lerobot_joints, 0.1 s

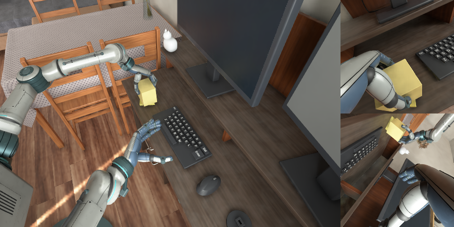R joints 128 22 57 112 -16 42 -146, 595 120 193, 99 11 -7, -11 99 0, 93, tips 15 -15 120, 21 109 116, 5 110 120, -12 110 117, -29 106 95. L joints 131 81 53 76 -52 -69 29, 573 506 79, 2 -34 -94, -97 -23 6, 64, tips 15 -5 123, 21 -85 123, 4 -84 123, -12 -84 119, -28 -97 101. Torso joints 597. Camera 563 -244 745, 10 65 -75, 98 -19 -2
{"right_j1.pos": 127.5, "right_j2.pos": 21.8, "right_j3.pos": 56.7, "right_j4.pos": 111.5, "right_j5.pos": -16.4, "right_j6.pos": 42.0, "right_j7.pos": -146.4, "right_grip.pos": 100, "right_thumb_x.pos": 14.8, "right_thumb_y.pos": -15.3, "right_thumb_z.pos": 119.8, "right_index_x.pos": 21.1, "right_index_y.pos": 108.8, "right_index_z.pos": 116.5, "right_middle_x.pos": 4.5, "right_middle_y.pos": 109.9, "right_middle_z.pos": 120.0, "right_ring_x.pos": -12.3, "right_ring_y.pos": 110.1, "right_ring_z.pos": 116.5, "right_little_x.pos": -28.8, "right_little_y.pos": 106.0, "right_little_z.pos": 95.5, "left_j1.pos": 130.6, "left_j2.pos": 81.0, "left_j3.pos": 53.1, "left_j4.pos": 75.6, "left_j5.pos": -52.0, "left_j6.pos": -69.2, "left_j7.pos": 28.9, "left_grip.pos": 69, "left_thumb_x.pos": 15.0, "left_thumb_y.pos": -5.1, "left_thumb_z.pos": 122.7, "left_index_x.pos": 20.9, "left_index_y.pos": -84.6, "left_index_z.pos": 123.0, "left_middle_x.pos": 4.0, "left_middle_y.pos": -84.5, "left_middle_z.pos": 123.2, "left_ring_x.pos": -12.2, "left_ring_y.pos": -84.4, "left_ring_z.pos": 119.1, "left_little_x.pos": -28.2, "left_little_y.pos": -97.0, "left_little_z.pos": 100.8, "t1.pos": 596.8}

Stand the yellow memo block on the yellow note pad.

{"right_j1.pos": 127.6, "right_j2.pos": 21.8, "right_j3.pos": 56.7, "right_j4.pos": 111.5, "right_j5.pos": -16.4, "right_j6.pos": 42.0, "right_j7.pos": -146.4, "right_grip.pos": 100, "right_thumb_x.pos": 14.9, "right_thumb_y.pos": -15.3, "right_thumb_z.pos": 119.9, "right_index_x.pos": 21.2, "right_index_y.pos": 108.8, "right_index_z.pos": 116.5, "right_middle_x.pos": 4.6, "right_middle_y.pos": 109.9, "right_middle_z.pos": 120.0, "right_ring_x.pos": -12.3, "right_ring_y.pos": 110.1, "right_ring_z.pos": 116.5, "right_little_x.pos": -28.8, "right_little_y.pos": 106.0, "right_little_z.pos": 95.6, "left_j1.pos": 130.6, "left_j2.pos": 81.2, "left_j3.pos": 53.1, "left_j4.pos": 75.8, "left_j5.pos": -52.3, "left_j6.pos": -69.0, "left_j7.pos": 28.9, "left_grip.pos": 54, "left_thumb_x.pos": 16.0, "left_thumb_y.pos": -35.1, "left_thumb_z.pos": 117.7, "left_index_x.pos": 20.9, "left_index_y.pos": -68.6, "left_index_z.pos": 123.0, "left_middle_x.pos": 4.0, "left_middle_y.pos": -72.5, "left_middle_z.pos": 121.2, "left_ring_x.pos": -12.5, "left_ring_y.pos": -78.7, "left_ring_z.pos": 119.6, "left_little_x.pos": -28.2, "left_little_y.pos": -97.1, "left_little_z.pos": 100.8, "t1.pos": 596.8}
